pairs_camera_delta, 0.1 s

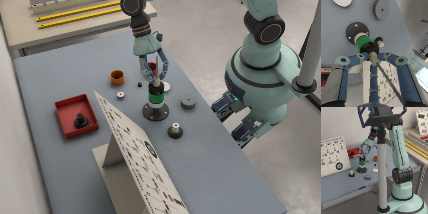R -17 -99 1125, 27 90 34, 47 19 -86, 24, tips 0 -25 147, 17 7 145, -17 7 145. Base. Camera 1712, 2 -67 -74

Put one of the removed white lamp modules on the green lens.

position x=+0 y=+7 z=+8 rotation rx=+0.1 ry=-0.1 rz=+0.2 grip=-15 thumb thumb_x=+0 thumb_y=+0 thumb_z=+0 index index_x=-11 index_y=-2 index_z=-5 middle middle_x=+11 middle_y=-2 middle_z=-4 | base forward=+0 left=+0 turn_left=+0.0
